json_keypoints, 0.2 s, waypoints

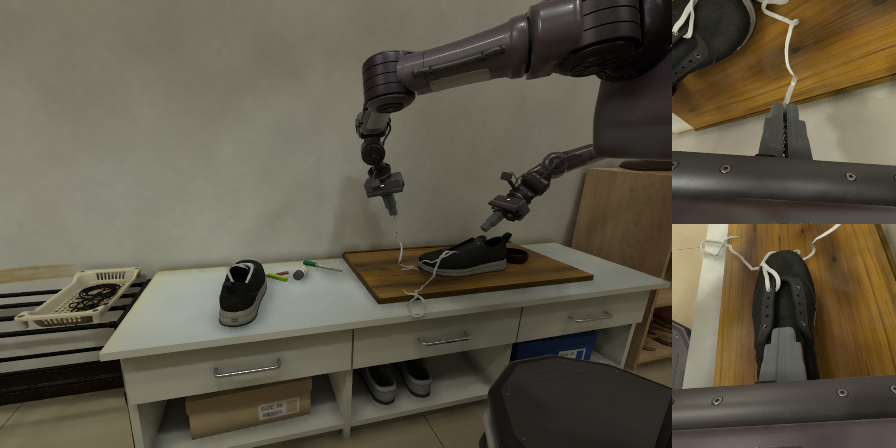R 487 2 556, 0 77 -64, 100 0 0, 0. L 584 277 597, 15 -43 -89, 62 74 -26, 1. Base. Camera -331 704 808, 94 -25 -25, -25 -97 2
{"right": {"points": [487.2, -89.9, 633.3, 477.2, 2.1, 556.2, 497.2, 2.0, 556.2]}, "left": {"points": [566.0, 328.7, 703.5, 590.7, 284.4, 594.2, 577.4, 268.7, 599.6]}, "base": [0.0, 0.0, 0.000]}

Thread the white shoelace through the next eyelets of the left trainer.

{"right": {"points": [486.9, -89.9, 633.4, 477.0, 2.2, 556.3, 497.0, 2.2, 556.3]}, "left": {"points": [561.1, 294.5, 675.2, 582.2, 245.4, 567.2, 571.1, 226.8, 575.9]}, "base": [0.0, 0.2, 0.000]}
